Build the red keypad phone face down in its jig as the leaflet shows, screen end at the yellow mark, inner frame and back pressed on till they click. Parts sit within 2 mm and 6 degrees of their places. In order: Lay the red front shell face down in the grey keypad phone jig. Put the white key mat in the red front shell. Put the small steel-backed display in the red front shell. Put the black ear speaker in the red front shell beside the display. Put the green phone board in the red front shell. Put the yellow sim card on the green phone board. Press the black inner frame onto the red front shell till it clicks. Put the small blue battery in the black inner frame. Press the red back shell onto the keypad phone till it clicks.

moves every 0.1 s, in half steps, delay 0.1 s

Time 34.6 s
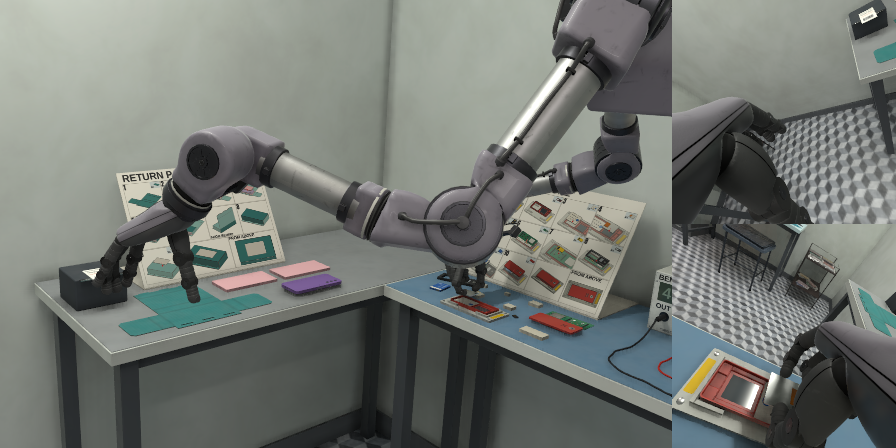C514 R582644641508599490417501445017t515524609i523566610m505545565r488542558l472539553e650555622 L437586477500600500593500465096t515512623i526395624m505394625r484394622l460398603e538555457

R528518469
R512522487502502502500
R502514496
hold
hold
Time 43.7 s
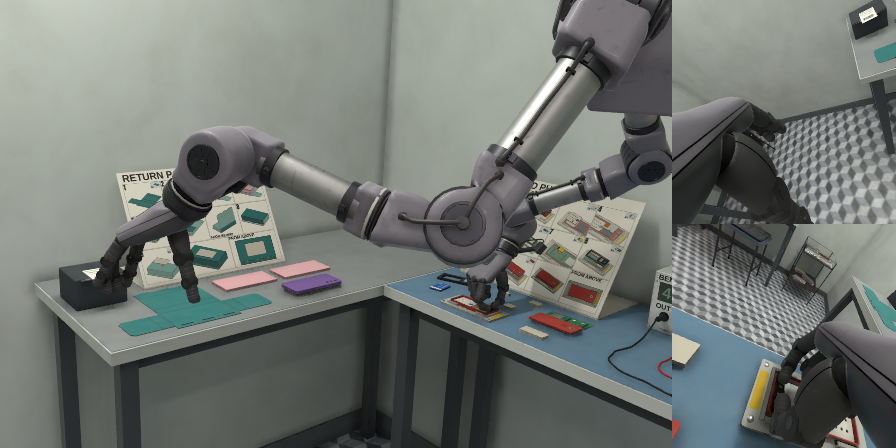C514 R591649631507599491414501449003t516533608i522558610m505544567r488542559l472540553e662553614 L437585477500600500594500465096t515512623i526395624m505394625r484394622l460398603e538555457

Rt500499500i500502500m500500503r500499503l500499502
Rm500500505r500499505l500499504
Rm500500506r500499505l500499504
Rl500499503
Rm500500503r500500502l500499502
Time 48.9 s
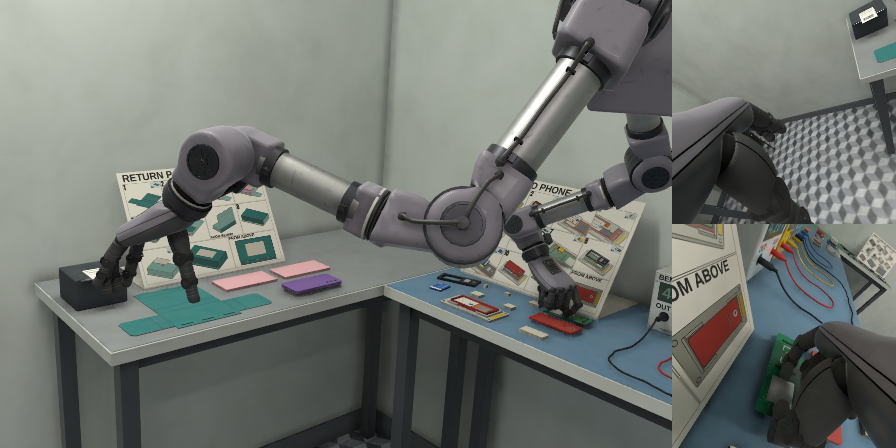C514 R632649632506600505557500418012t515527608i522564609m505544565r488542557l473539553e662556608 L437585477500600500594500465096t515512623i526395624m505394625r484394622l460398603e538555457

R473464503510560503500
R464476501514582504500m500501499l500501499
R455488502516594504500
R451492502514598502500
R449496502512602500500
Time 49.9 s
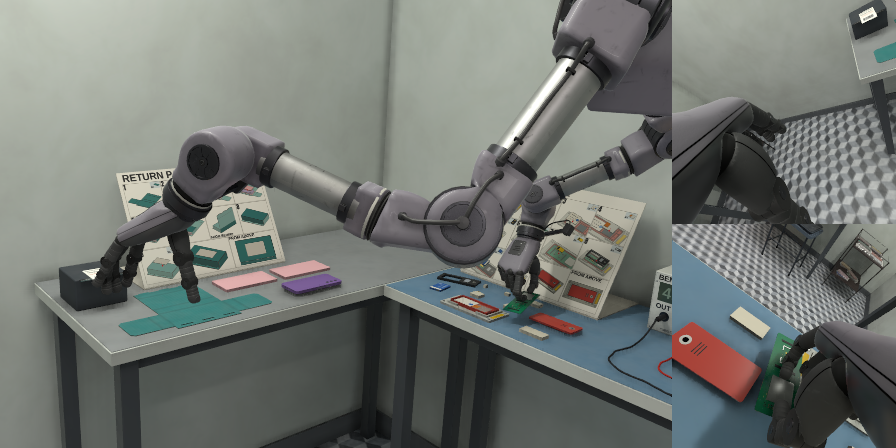C514 R612641634521598504422519440012t515527608i522564609m505545563r488543556l472540551e676540621 L437585477500600500594500465096t515512623i526395624m505394625r484394622l460398603e538555457

R455500506501604504500
R455500504501602506500
R455502504503604510500
R455504504504602513500
R457504503506600513500
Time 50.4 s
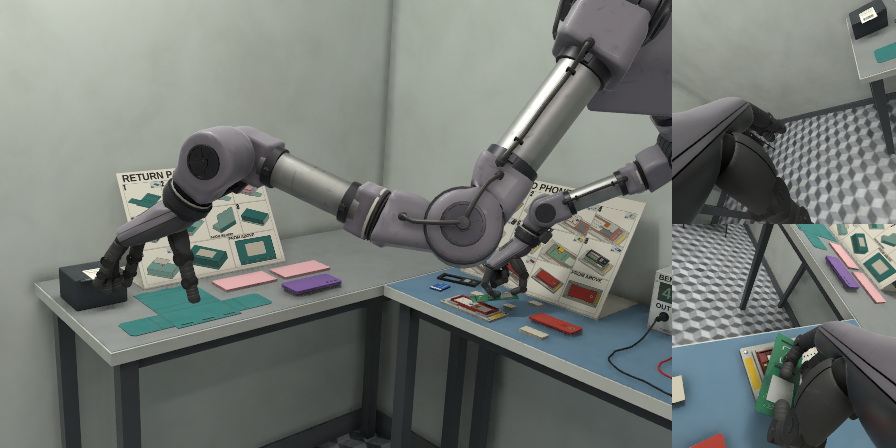C514 R600641635512599488404515525012t515527608i522564609m505545563r488543556l472540551e678545607 L437585477500600500594500465096t515512623i526395624m505394625r484394622l460398603e538555457

R460506501509592511500
R466508500511580509500
R470510498511566507500
R480516500509546505500
R490526501506524503500
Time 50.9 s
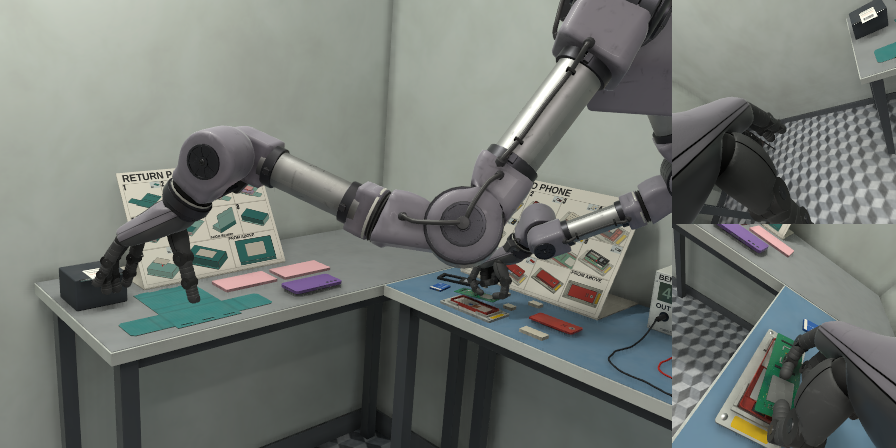C514 R590643635496600491443505582012t515527608i522564609m505545563r488543556l472540551e671556585 L437585477500600500594500465096t515512623i526395624m505394625r484394622l460398603e538555457

R496524500
R500514500
hold
hold
hold
R498502498500502500500
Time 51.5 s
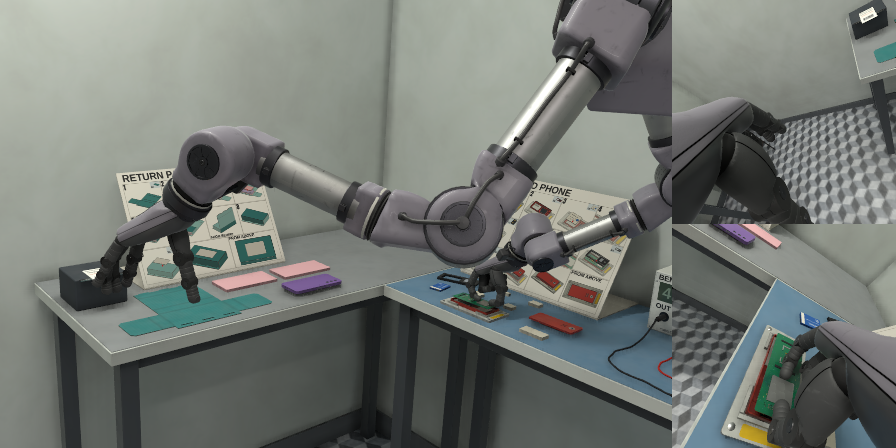C514 R590647635494600493448503585012t515527608i522564609m505545563r488543556l472540551e667559581 L437585477500600500594500465096t515512623i526395624m505394625r484394622l460398603e538555457

R496506498502502502500
R496508498
R500508500
hold
hold
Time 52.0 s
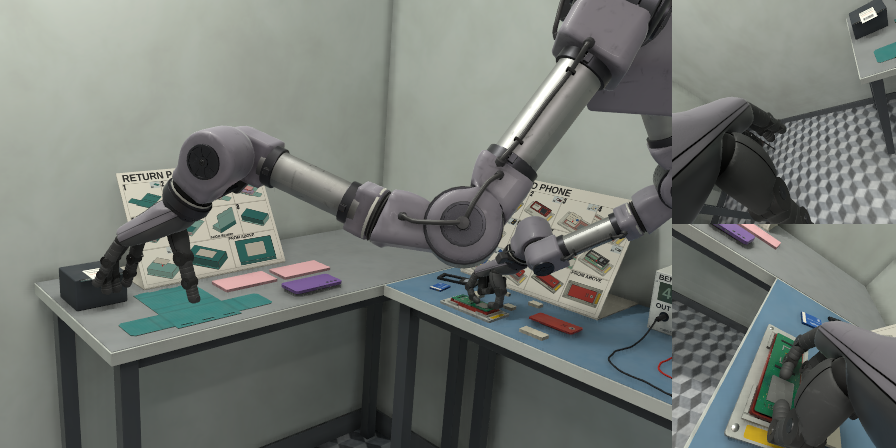C514 R589648635493600494449502586012t515527608i522564609m505545563r488543556l472540551e666560581 L437585477500600500594500465096t515512623i526395624m505394625r484394622l460398603e538555457

hold
R500500498500502498500
hold
hold
hold
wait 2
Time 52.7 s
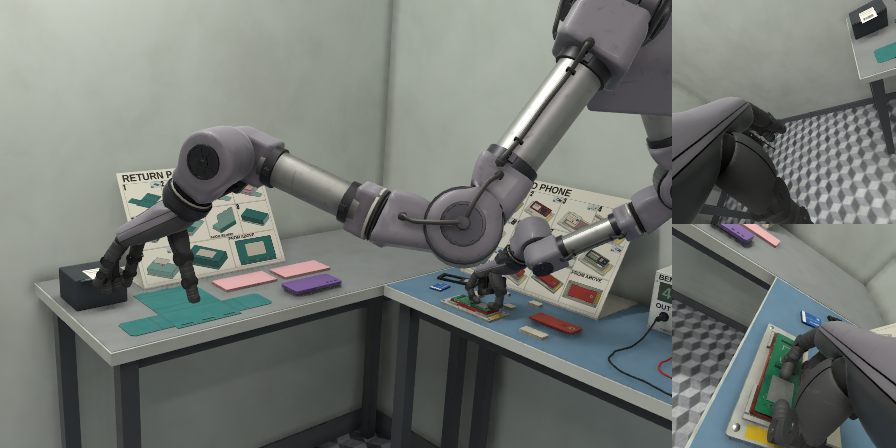C514 R589648635494600494449502586012t515527608i522564609m505545563r488543556l472540551e666560580 L437585477500600500594500465096t515512623i526395624m505394625r484394622l460398603e538555457

hold
R502502502
hold
R500500500
hold
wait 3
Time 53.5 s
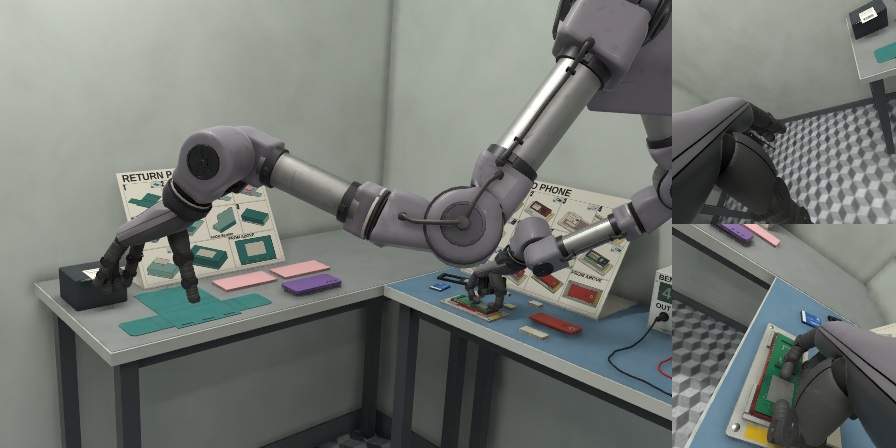C514 R589648635494600494449502586012t515527608i522564609m505545563r488543556l472540551e665560580 L437585477500600500594500465096t515512623i526395624m505394625r484394622l460398603e538555457

R500504500
R500508500
hold
hold
hold
Rt501503499i500497500
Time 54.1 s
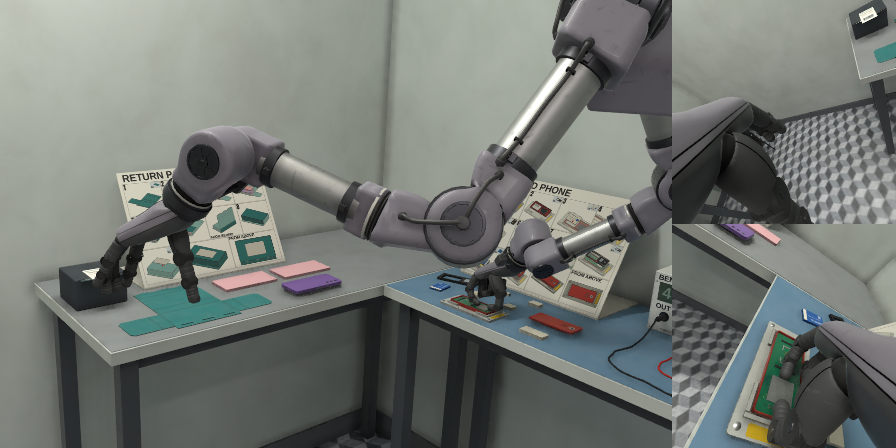C514 R589649635494600494449502586012t515527608i522564609m505545563r488543556l472540551e665560580 L437585477500600500594500465096t515512623i526395624m505394625r484394622l460398603e538555457

Rt500501500i500499500
Rt500499500i500501500
hold
Rt500498500i500502500
Rt500499500i500502500m500499505r500498504l500499503
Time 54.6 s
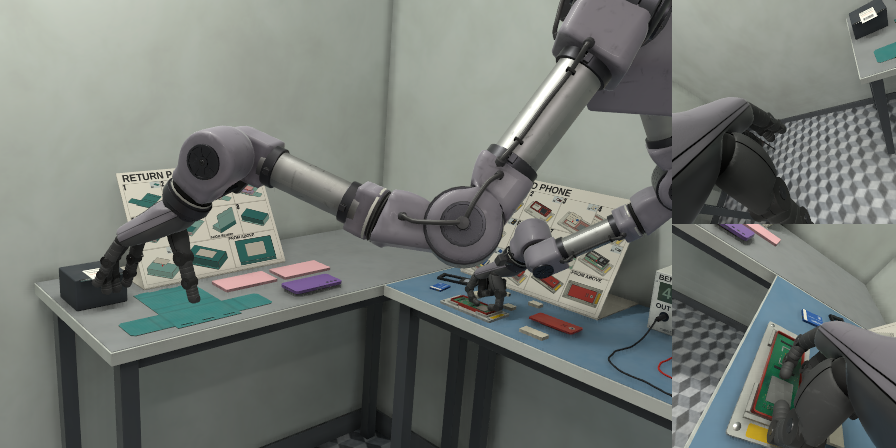C514 R589649635494600494449502586013t515526608i522565610m505545563r488543556l472540551e665560580 L437585477500600500594500465096t515512623i526395624m505394625r484394622l460398603e538555457

Rm500498507r500499505l501498505
Rm500498507r500500506l500498506
Rm500500506r500499506l500499505
Rt501500500m500501504
Rm500501503r500499503l500500502
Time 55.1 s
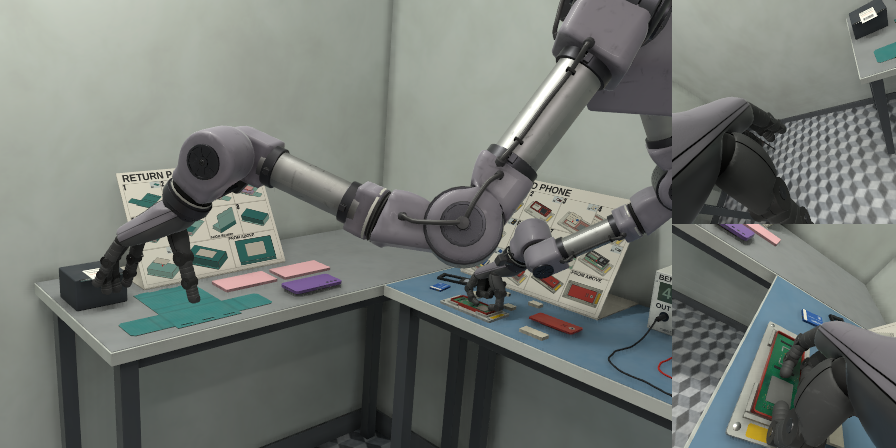C514 R589649635494600494449502586014t515526608i523566610m505543572r489541564l473538558e665560580 L437585477500600500594500465096t515512623i526395624m505394625r484394622l460398603e538555457

R500494502i500501500
R501480506
R503474525500502500500
R508480549500504500500
R510488578500506502500
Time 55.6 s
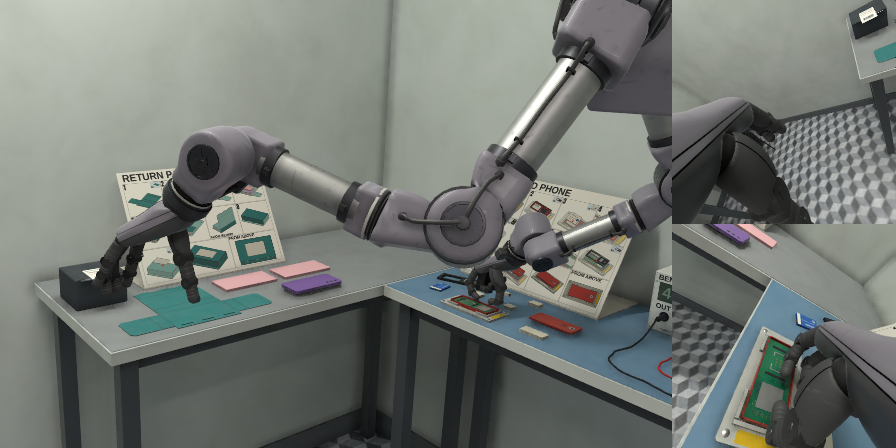C514 R590646638494600494450502587015t516526608i523567610m505544574r489540566l473538559e667559582 L437585477500600500594500465096t515512623i526395624m505394625r484394622l460398603e538555457

R514496595500506502500
R516500599502506500500
R513500592502506500500
R510502582502506500500
R510504568500506500500
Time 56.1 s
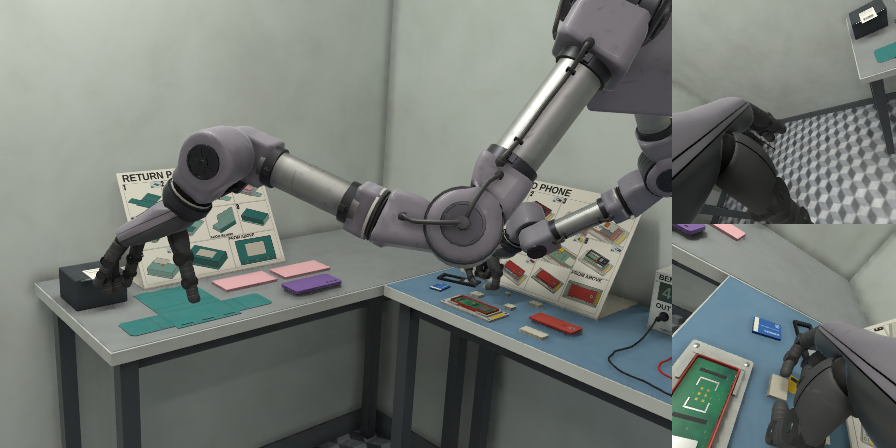C514 R593645661493600495454501589015t516526608i523567610m505544574r489540566l473538559e666556600 L437585477500600500594500465096t515512623i526395624m505394625r484394622l460398603e538555457

R506510547
R503518527
R501520508
hold
hold
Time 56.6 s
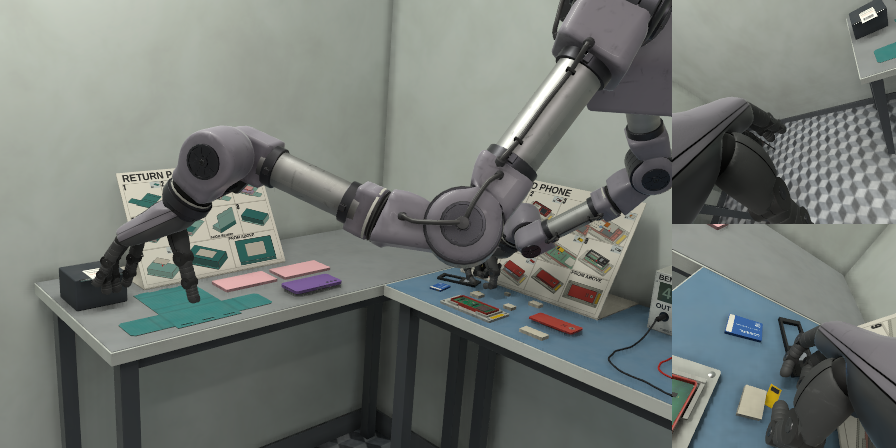C514 R594648669493600495456502590015t516526608i523567610m505544574r489540566l473538559e662557606 L437585477500600500594500465096t515512623i526395624m505394625r484394622l460398603e538555457

hold
hold
R500510500502500500500
R502518500504500500500
R500522500
R500516500
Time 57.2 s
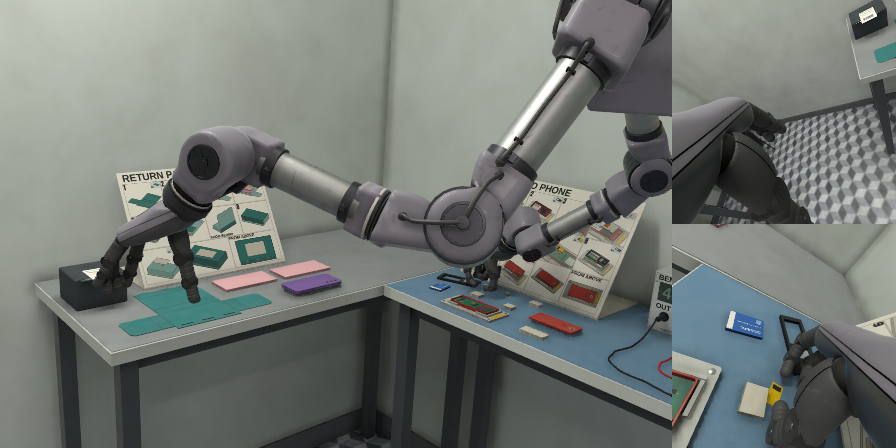C514 R594650670493600496456500590015t516526608i523567610m505544574r489540566l473538559e661558605 L437585477500600500594500465096t515512623i526395624m505394625r484394622l460398603e538555457

R498510500
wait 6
R500502500
hold
hold
Rt500502500i500498500
Rt500505500i500495500
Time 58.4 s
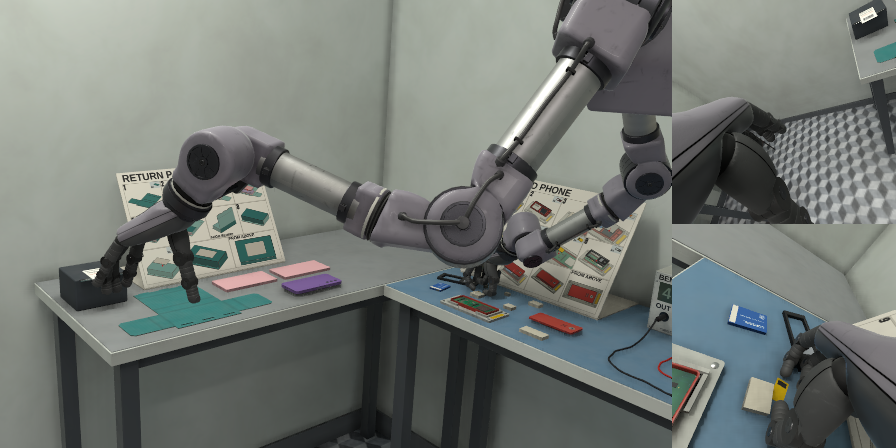C514 R594653669492600497456500590015t516526608i523567610m505544574r489540566l473538559e659559605 L437585477500600500594500465096t515512623i526395624m505394625r484394622l460398603e538555457

hold
Ri500495500
Rt500499500
Ri500498499m500500499r500500499
Ri500499499m500500498r500500498l500500498
Rt500502499i500498499m500500497
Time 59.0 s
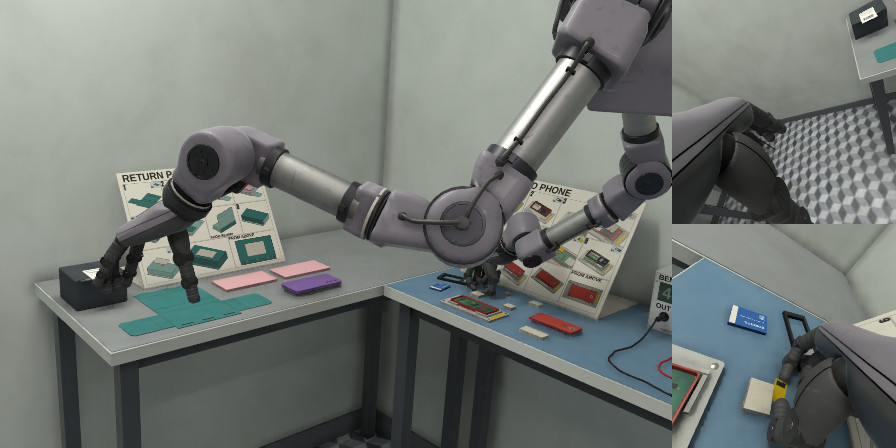C514 R594653670492600497456500590010t516528608i522562610m505544573r489540565l473538559e659559605 L437585477500600500594500465096t515512623i526395624m505394625r484394622l460398603e538555457

R500502500t500502500r500500498
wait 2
R502482500
R499464496
R487454472500496500500
R473458444500492500500
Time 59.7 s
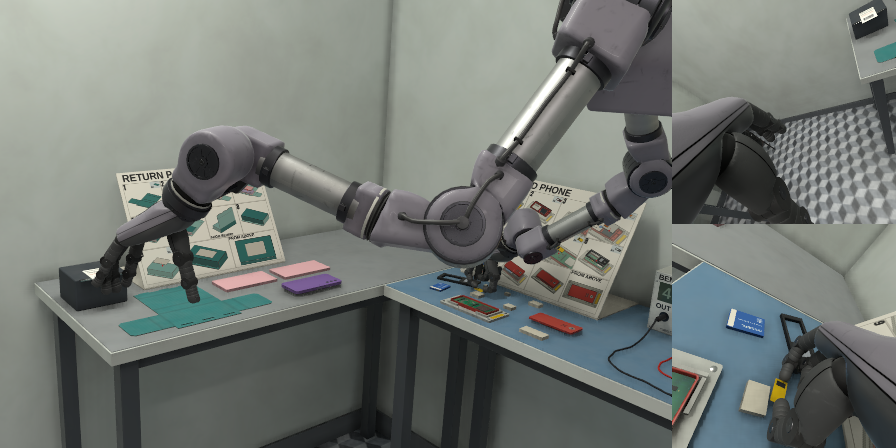C514 R594649669493600497456500590010t515528609i522562610m505544571r489540563l473538557e661558605 L437586477500600500594500465096t515512623i526395624m505394625r484394622l460398603e538555457

R460474418500490500500
R455490408500488502500
R458502414500488502500
R466508431498490500500
R477516459498494500500
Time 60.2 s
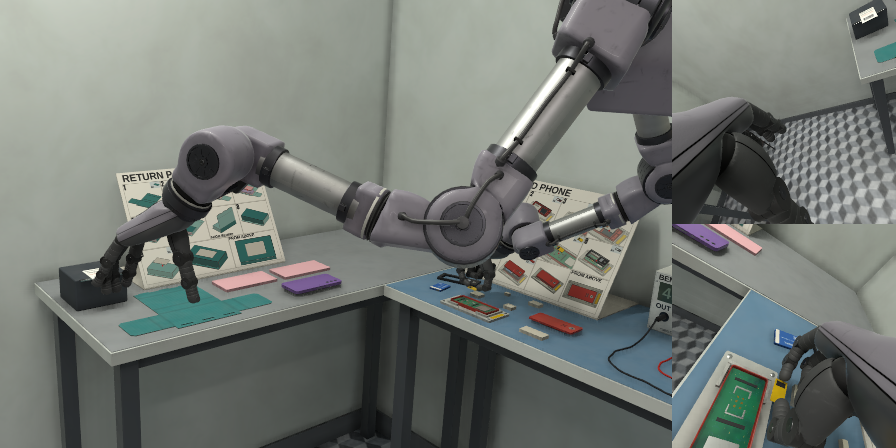C514 R585644650492600496449499586010t515528609i522562610m505544571r489540563l473538557e664559593 L437585477500600500594500465096t515512623i526395624m505394625r484394622l460398603e538555457

R488524480
R499518494
hold
R500500500
hold
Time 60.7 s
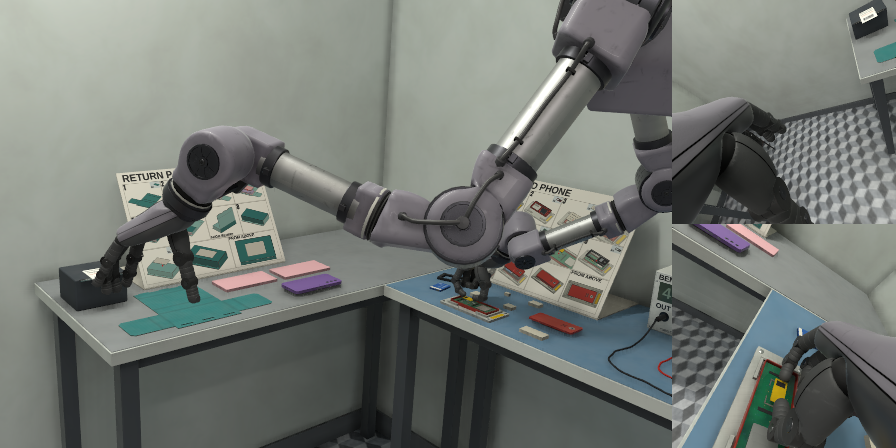C514 R582647644493600495447500585010t515528609i522562610m505544571r489540563l473538557e660562588 L437585477500600500594500465096t515512623i526395624m505394625r484394622l460398603e538555457

hold
R500506502498498500500
R498510502494498499500
R498510502
R500508500
hold
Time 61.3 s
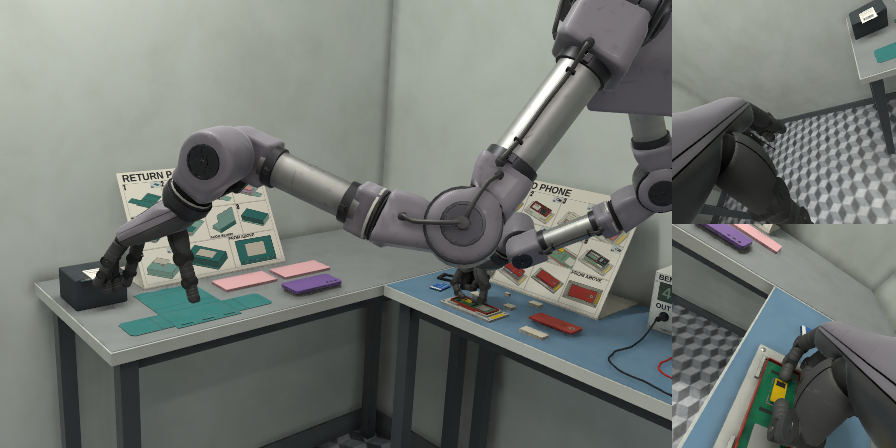C514 R582649645493599493446502584010t515528609i522562610m505544571r489540563l473538557e659562589 L437585477500600500594500465096t515512623i526395624m505394625r484394622l460398603e538555457

R500502500
hold
hold
R500500500502502500500
hold
hold
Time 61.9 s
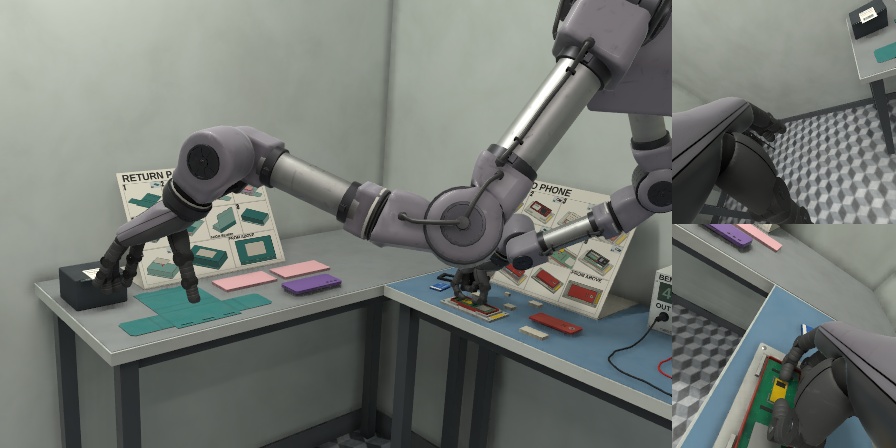C514 R582649645493600493446502584010t515528609i522562610m505544571r489540563l473538557e659562589 L437585477500600500594500465096t515512623i526395624m505394625r484394622l460398603e538555457

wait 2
Rt500501500i500499500
Rt501500500i500499500
Rt500499500i500501500
hold
Rt499498500i500502500
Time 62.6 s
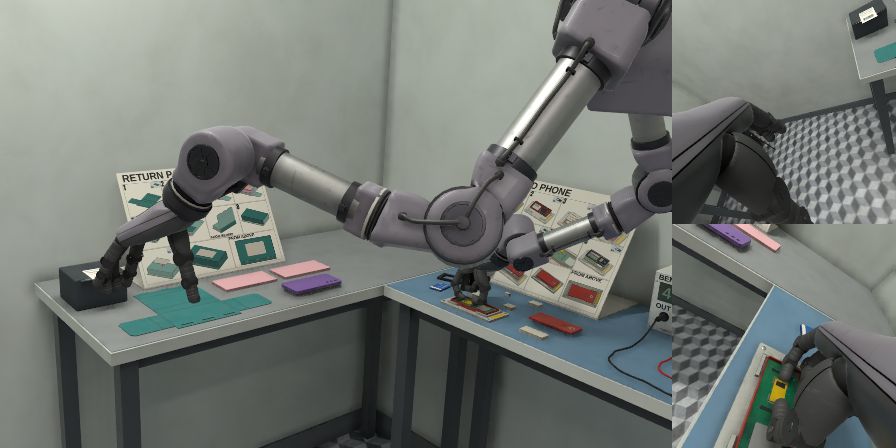C514 R582650645493600494447502585010t516527609i522562610m505544571r489540563l473538557e659563588 L437585477500600500594500465096t515512623i526395624m505394625r484394622l460398603e538555457

Rt500499500i500503500m500500502r500500502l500500501
Rt500501500l500500502
Rt500501500m500500503r500500502
hold
Rr500500501
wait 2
R499486506500506498500t500497500i500503500
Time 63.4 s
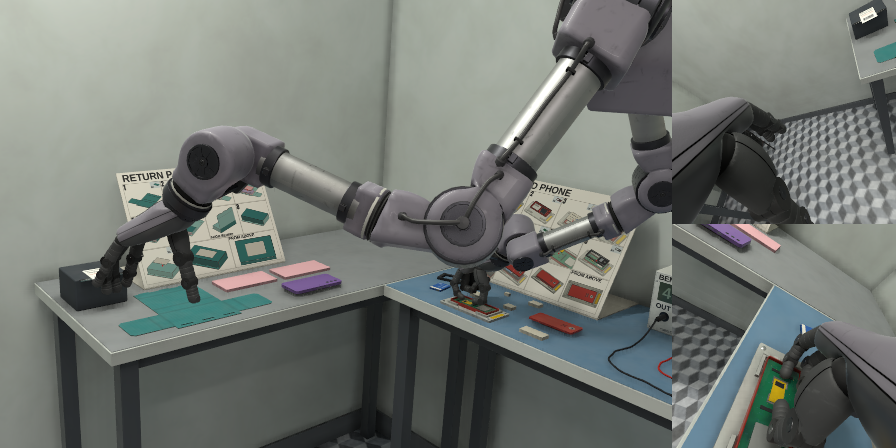C514 R582650645493600494447502585012t515527609i523565610m505544574r489540566l473538559e659563588 L437585477500600500594500465096t515512623i526395624m505394625r484394622l460398603e538555457

R502472518500516498500t500493501i501507500
R504472549500540500500t500490501i501510500
R510484580502564500500t500492501
R510494610502586500500t500495499
R511498622502596498500t500498499
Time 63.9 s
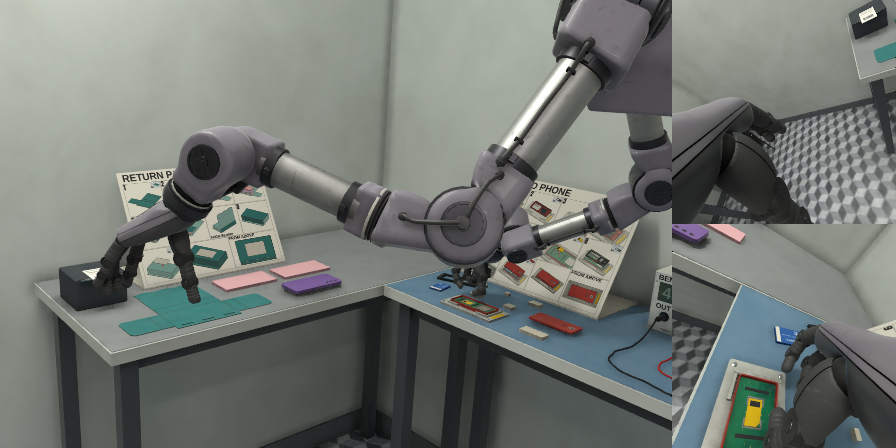C514 R583645654492600496470502595026t515518610i523575610m505544574r489540566l473538559e657563592 L437586477500600500594500465096t515512623i526395624m505394625r484394622l460398603e538555457

R511500624502598498500
R510500614500592498500
R508504596500578498500
R506506579500564496500
R504516549500540496500
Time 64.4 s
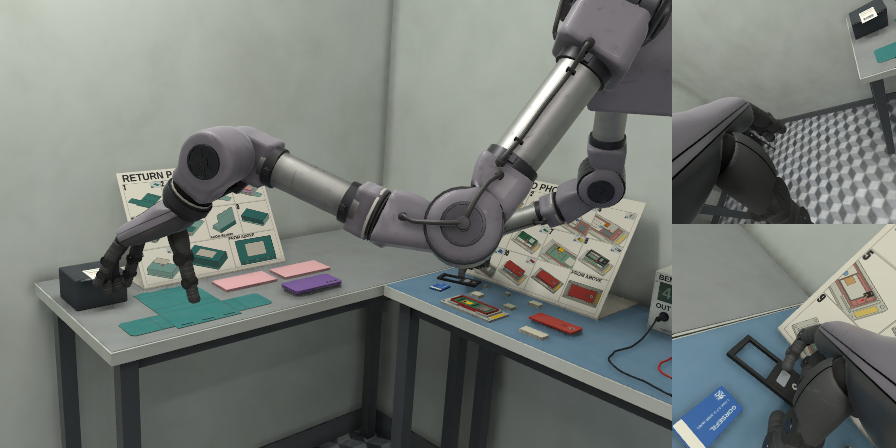C514 R585645683491600503546502589029t515516609i524576610m505544574r489540566l473538559e635565608 L437585477500600500594500465096t515512623i526395624m505394625r484394622l460398603e538555457

R503522525500520498500
R503520504
hold
hold
hold
